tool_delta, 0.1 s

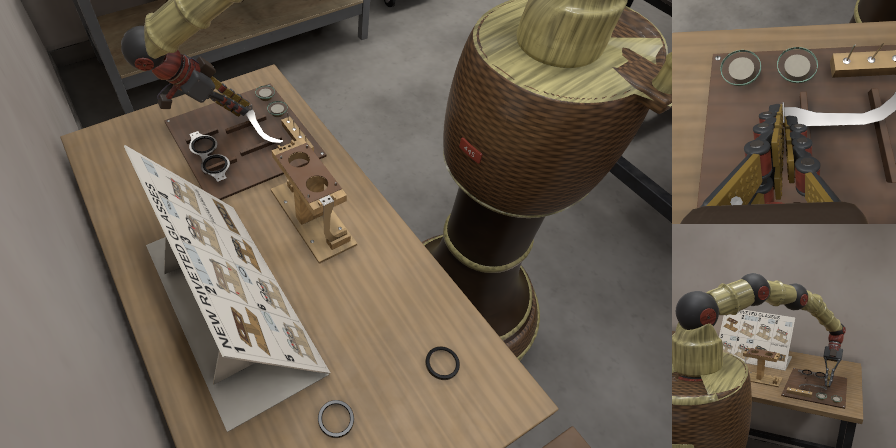R -224 818 955, 53 79 30, 50 0 -87, 1. Base. Camera 858, 1 80 60, 100 -1 0

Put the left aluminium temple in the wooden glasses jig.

R519515475500501484499 B500500500
